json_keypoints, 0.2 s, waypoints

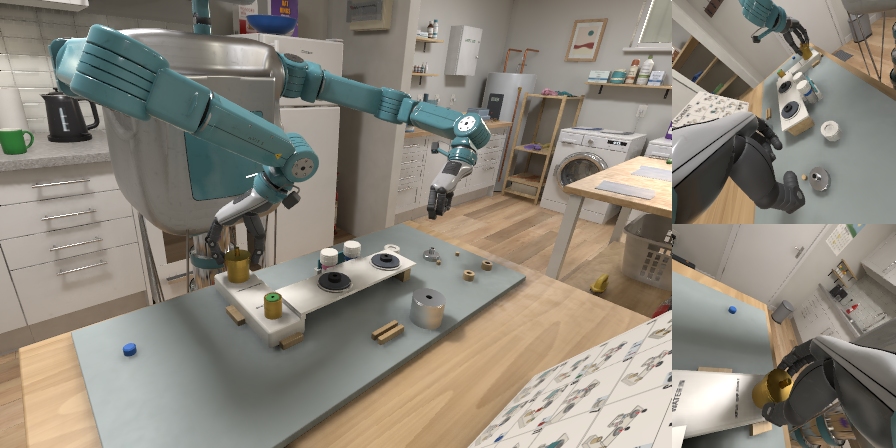R 335 -115 95, -1 -1 -100, -69 -73 2, 48, tips 15 15 124, 24 78 125, 6 78 126. L 512 317 122, 0 -2 -100, -18 98 -2, 23, tips 16 -20 107, 17 -73 107, 6 -44 74. Base. Camera 898 -439 436, -63 67 -39, 71 70 5
{"right": {"points": [336.6, -113.2, 215.3, 358.7, -90.1, 94.8, 312.0, -139.4, 95.9], "thumb": [14.8, 14.9, 124.0], "index": [23.8, 78.2, 125.4], "middle": [6.2, 77.6, 125.6]}, "left": {"points": [511.2, 318.9, 241.7, 507.8, 337.9, 121.3, 515.5, 295.3, 122.2], "thumb": [16.0, -20.0, 106.5], "index": [16.5, -72.9, 107.3], "middle": [6.2, -43.8, 74.5]}, "base": [0.0, 0.0, 0.000]}

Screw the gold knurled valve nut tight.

{"right": {"points": [336.5, -113.0, 215.7, 352.3, -96.6, 95.4, 318.3, -132.5, 96.2], "thumb": [16.0, 25.4, 123.1], "index": [23.0, 72.4, 124.5], "middle": [6.2, 71.8, 123.7]}, "left": {"points": [511.2, 318.9, 241.6, 507.7, 338.5, 121.2, 515.7, 294.7, 122.1], "index": [16.3, -74.6, 107.3], "middle": [6.2, -43.8, 73.7]}, "base": [-0.1, 0.3, 0.000]}
